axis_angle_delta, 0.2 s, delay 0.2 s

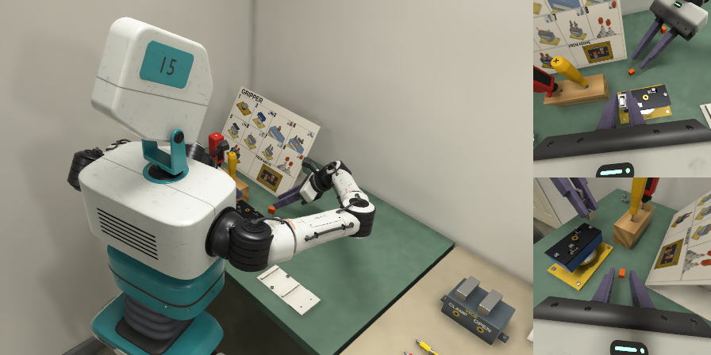R 553 -48 62, -9 71 -69, 99 12 0, 34. L 443 62 127, 57 -19 -80, -32 -95 0, 19. Base. Camera -569 -616 1068, 71 39 -59, 51 -86 4

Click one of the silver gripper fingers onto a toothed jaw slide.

right position: 0.0 0.0 0.0; rotation: 0.80 -0.21 -0.56 0.2
left position: -1.4 -4.2 0.0; rotation: -0.18 0.22 0.96 1.5; gripper: 0.0
base: 0.0 0.0 0.0
